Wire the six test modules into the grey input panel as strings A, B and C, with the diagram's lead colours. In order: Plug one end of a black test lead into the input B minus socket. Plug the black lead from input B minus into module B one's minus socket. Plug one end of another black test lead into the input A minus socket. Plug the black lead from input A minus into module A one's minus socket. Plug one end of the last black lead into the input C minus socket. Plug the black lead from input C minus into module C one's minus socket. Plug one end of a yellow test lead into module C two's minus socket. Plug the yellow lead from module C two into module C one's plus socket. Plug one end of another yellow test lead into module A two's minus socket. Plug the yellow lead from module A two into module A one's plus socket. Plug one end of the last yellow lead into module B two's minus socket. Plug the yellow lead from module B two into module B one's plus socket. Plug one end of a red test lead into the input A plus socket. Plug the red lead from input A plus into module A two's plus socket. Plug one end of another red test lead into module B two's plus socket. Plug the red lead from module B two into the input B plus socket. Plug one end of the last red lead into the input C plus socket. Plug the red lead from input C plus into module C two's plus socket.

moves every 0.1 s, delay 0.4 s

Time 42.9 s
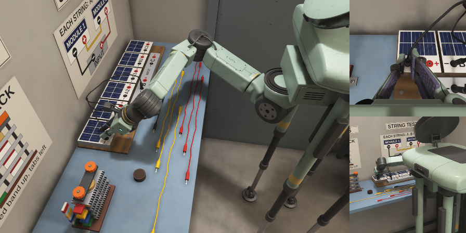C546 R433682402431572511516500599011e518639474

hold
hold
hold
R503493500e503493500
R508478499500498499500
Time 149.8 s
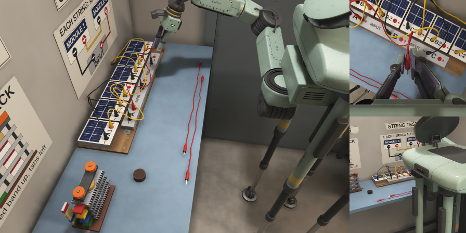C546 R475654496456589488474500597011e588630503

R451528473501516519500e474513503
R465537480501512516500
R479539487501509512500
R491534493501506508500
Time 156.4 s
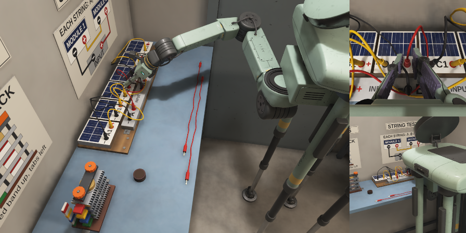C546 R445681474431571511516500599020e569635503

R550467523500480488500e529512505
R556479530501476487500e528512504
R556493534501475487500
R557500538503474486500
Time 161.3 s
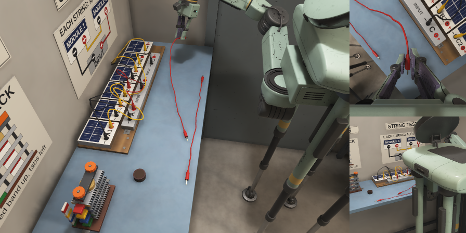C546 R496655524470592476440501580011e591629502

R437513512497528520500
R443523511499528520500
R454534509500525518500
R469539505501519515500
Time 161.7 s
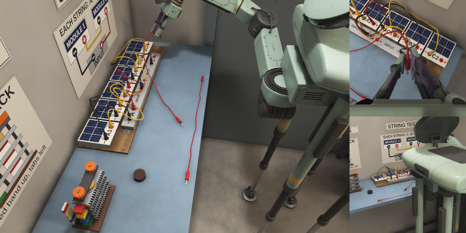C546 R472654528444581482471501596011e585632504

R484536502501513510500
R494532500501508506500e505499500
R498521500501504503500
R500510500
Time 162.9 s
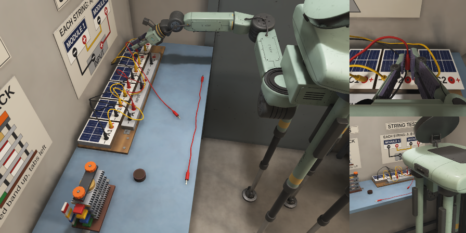C546 R447675532419558513516500599011e585638506

R501506500
R500505500
R500505500
R501504500500501498500
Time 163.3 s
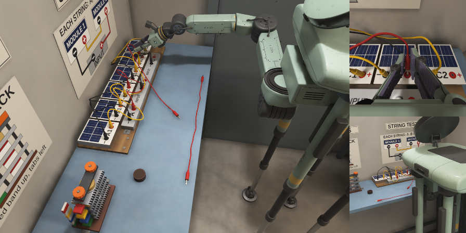C546 R450678532419558513516500599011e588639506

R502502500499501496500
R504501499499500494500
R506500499498500494500
R507500499498500493500
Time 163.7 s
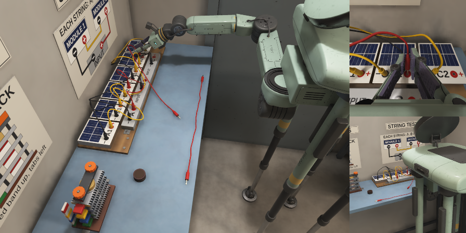C546 R450680532419557513516500599011e588640506

R507501499498500492490
R507501498499500492500
R506501498499500493500
R505502499499500494500
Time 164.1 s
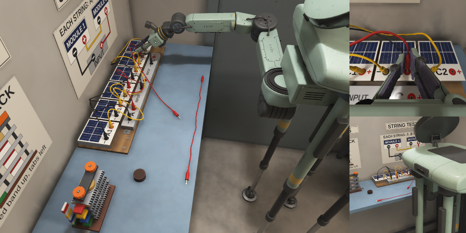C546 R451679532423562513517500599012e587638505

R504502499499500495500
hold
hold
hold
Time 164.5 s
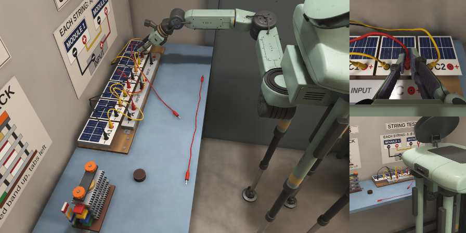C546 R454679531429569512517500599011e586635505

R502506500
R502510500
R501514500
R501515500
R501515500
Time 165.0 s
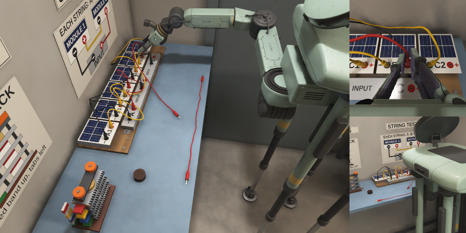C546 R454679531431571512517500599011e585634504

R501516500499500498500
R501514500
hold
R500510501
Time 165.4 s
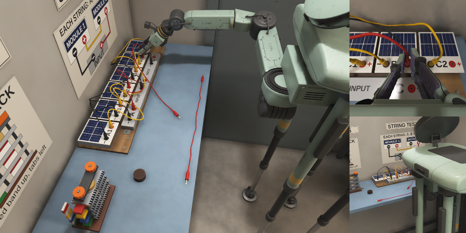C546 R455681531430571512517500599011e585635505

R500506501
R500503500
R500501500
hold
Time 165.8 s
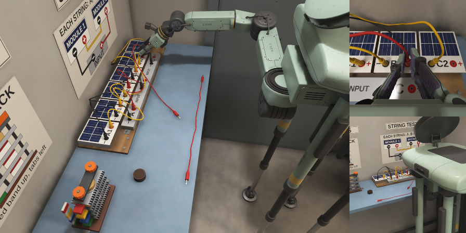C546 R455682531430570512517500599011e586636505

hold
R501500500500500499510
R501500500500500499509
hold
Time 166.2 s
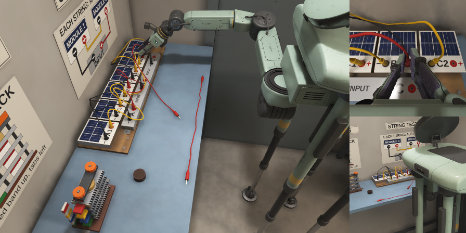C546 R454682531431571512517500599011e585635505

R500500500
R502492500
R507478499500501498500
R514462494499502497500e508483494
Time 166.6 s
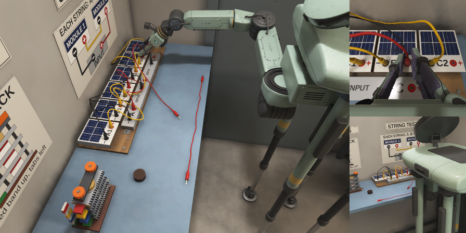C546 R455682531432572512517500599020e585635505

R520450487499504495500e511485494
R525450477498506492500e510492496
R527455465497508490500e506496498
R527468452496510489500e501499500
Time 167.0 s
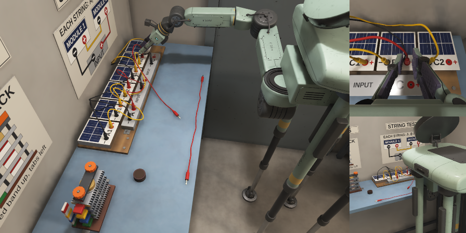C546 R457676531433573512518500598020e586633504

R525482443496512488500e495499500
R523494438495513488500e488501501
R521502436495512488500e484498500
R521505433494512488500e478500501
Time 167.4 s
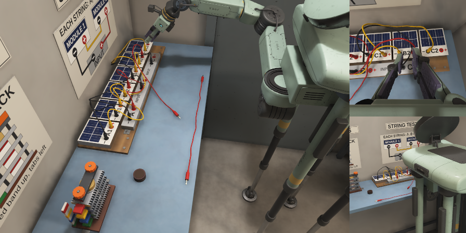C546 R467657520442580516527500596020e590629502

R521506434494512488500e477492497
R521506433493513488500e478484493
R521505434493513489500e475486493
R521509433491513489500e469496496
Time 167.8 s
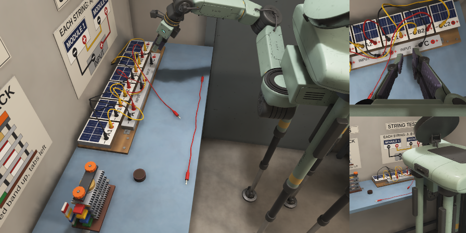C546 R477655495459589519543500590020e587628502

R520516436491513489500e470497495
R518527440490515489500e473497495
R516538450490516490500
R512546463490515491500
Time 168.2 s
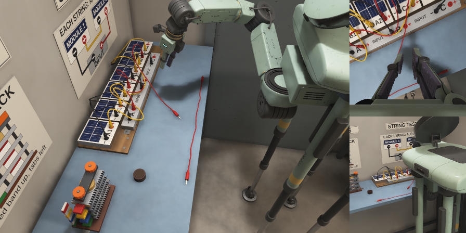C546 R486657468476596517558500581020e578623500

R507546477491512493500
R504541487493510495500
R501530495495507497500
R501519498497504499500
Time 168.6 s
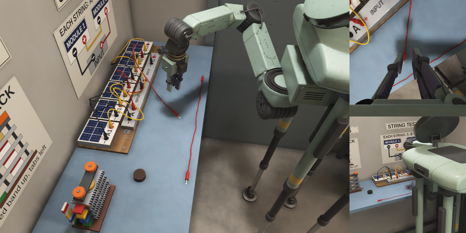C546 R494669446493599509574500567020e568623498

R500509499
hold
R500500500500500500500
hold
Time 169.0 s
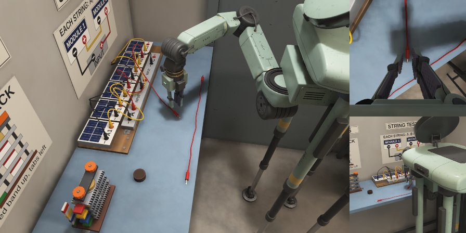C546 R495684442500600500582500557020e564628500

R499504501
R498511502
R498517503500499500500
R498519503
R499516503
R499513501
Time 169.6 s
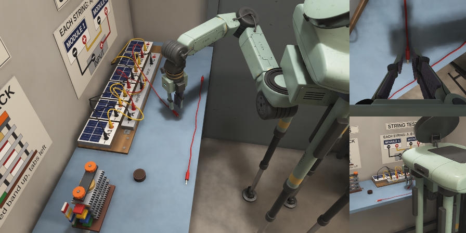C546 R495685442500600500582500557020e564629500

R500508500
R500503500
R500500501500500500488
hold
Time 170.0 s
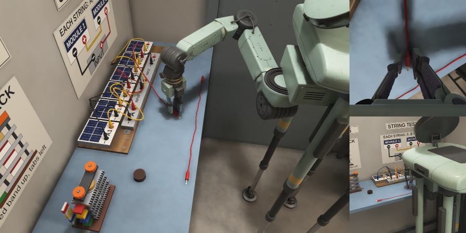C546 R494693443500600500582500557020e564633501

R500500500
hold
hold
hold
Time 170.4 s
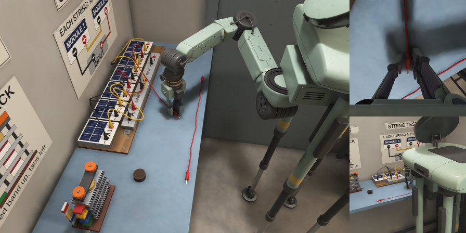C546 R494694443500600500582500557018e563633501

R499491502501498501500
R496476504503496502500
R493457508505493503500
R490443511507490505500e503479492
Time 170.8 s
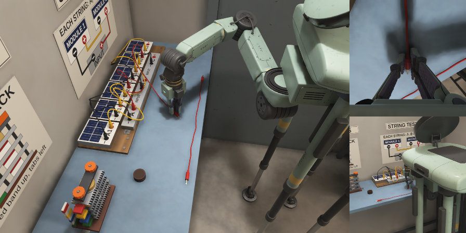C546 R494694443500600500582500557011e563633501

R485437518509487508500
R478438526512484511500
R470447535514481515500
R462459543516479519500
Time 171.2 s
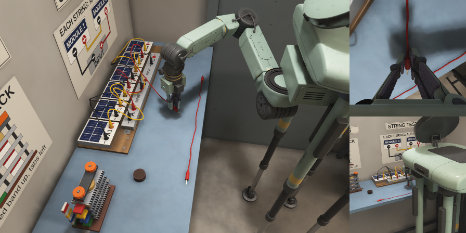C546 R492682445496600504578500563011e565626499

R457476550516480523500
R453490554516479526500
R453505554514479527500
R457520548511480527500
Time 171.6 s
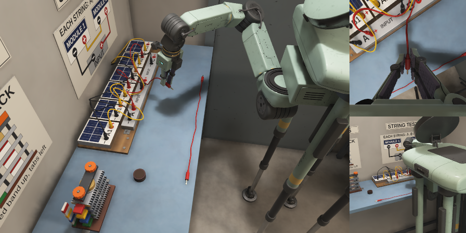C546 R484661454480597516563501578011e567621497

R464532539509482525500
R476539526506487519500
R487539514504491513500
R494533505502494508500
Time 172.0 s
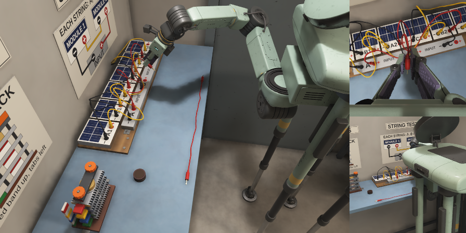C546 R466655474445580523538500592011e575632503

R498523501
R500510499500499501500
hold
hold
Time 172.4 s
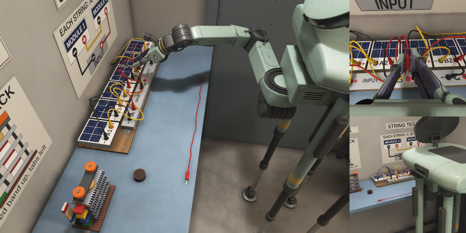C546 R455669486422561516520500598011e584655508

hold
hold
hold
hold
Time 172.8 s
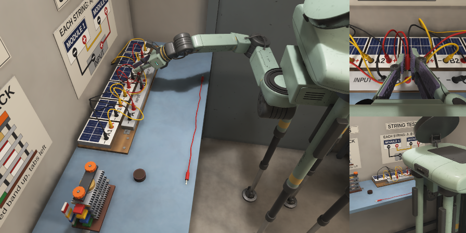C546 R454675486419558514517500599011e586661509

hold
R504505500
R508509499
R507510499
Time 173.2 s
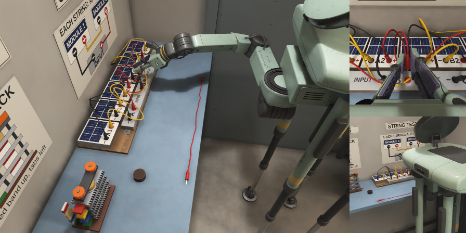C546 R454675486420558514517500599011e586661509

R504508499
R502507500
R501506500
R501506500
R501505500
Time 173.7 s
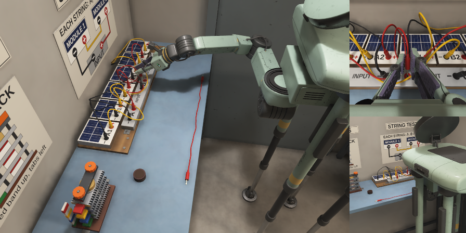C546 R457677486419558514517500599011e588663509

R501504500499500499500
R502503499499500496500
R504502499499500494500
R506501499499500493500
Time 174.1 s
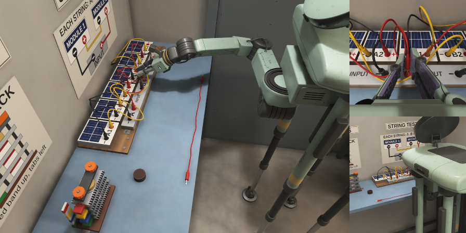C546 R457680486419558514517500599011e589665508

R506500499498500493500
R505501499498500492490
R506501499499500492500
R506501498499500493500
